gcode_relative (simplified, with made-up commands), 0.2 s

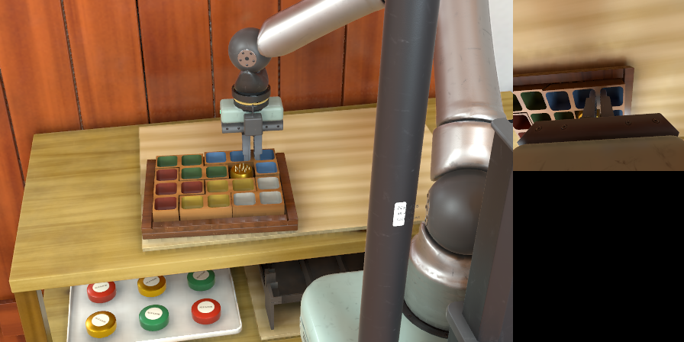R 459 233 867, 0 0 -100, -7 -100 0, 7. Camera -737 407 1622, 83 -13 -54, -16 -99 -1

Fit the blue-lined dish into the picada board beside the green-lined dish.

G91 G1 X-0.5 Y0.0 Z-3.8 A0.0 B0.0 C0.0 S0.0
